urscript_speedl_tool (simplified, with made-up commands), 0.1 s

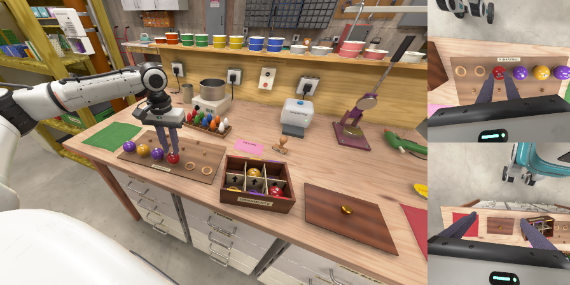R 337 134 33, 0 100 0, -88 0 47, 128. L -158 386 415, 0 100 0, -98 0 18, 28. Base. Camera 465, 0 64 76, 100 0 0

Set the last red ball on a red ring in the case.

right: speedl(in_tool([0.000, 0.000, 0.000, 0.00, 0.00, 0.00]), a=5)
right: rq_move(0)
left: speedl(in_tool([-0.004, -0.001, 0.012, 0.00, 0.00, 0.00]), a=5)
left: rq_move(200)
set_base([0.000, 0.000, 0.00])
